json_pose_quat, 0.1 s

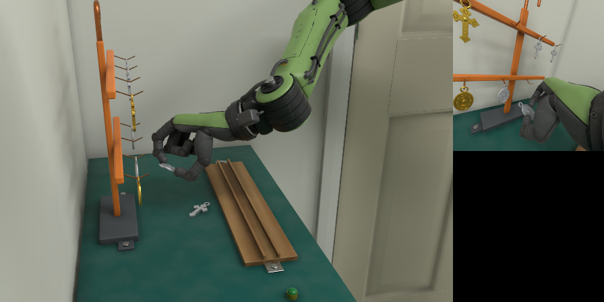R 346 -683 82, 33 -41 -85, -22 -91 35, 11, tips 18 28 107, 18 64 108, 6 45 63, -10 43 56. Camera 980 -296 438, -84 -37 -40, -41 91 0
{"arm": {"position": [0.346, -0.683, 0.082], "rotation": [0.196, 0.959, -0.079, 0.187], "gripper": 0.011, "thumb": [0.018, 0.028, 0.107], "index": [0.018, 0.064, 0.108], "middle": [0.006, 0.045, 0.063], "ring": [-0.010, 0.043, 0.056]}}

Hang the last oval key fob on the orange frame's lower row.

{"arm": {"position": [0.341, -0.688, 0.089], "rotation": [0.207, 0.941, -0.151, 0.222], "gripper": 0.000, "thumb": [0.017, 0.031, 0.106], "index": [0.019, 0.058, 0.105]}}
